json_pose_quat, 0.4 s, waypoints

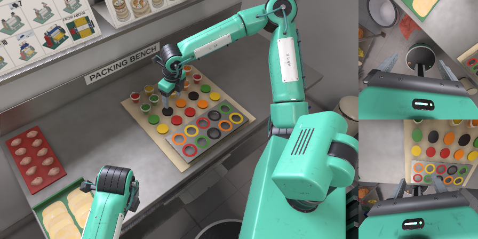R 516 -326 267, 0 0 -100, -27 -96 0, 70. L 482 135 261, 0 0 -100, 0 -100 0, 110. Base. Camera 261 348 1083, 19 -57 -80, -94 -35 3
{"right": {"position": [0.516, -0.326, 0.267], "rotation": [0.002, 0.990, -0.139, -0.002], "gripper": 0.070}, "left": {"position": [0.482, 0.135, 0.261], "rotation": [0.001, -1.000, 0.000, 0.001], "gripper": 0.110}, "base": [0.000, 0.000, 0.000]}

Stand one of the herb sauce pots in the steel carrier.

{"right": {"position": [0.585, -0.360, 0.195], "rotation": [-0.001, 0.936, -0.353, -0.003]}}
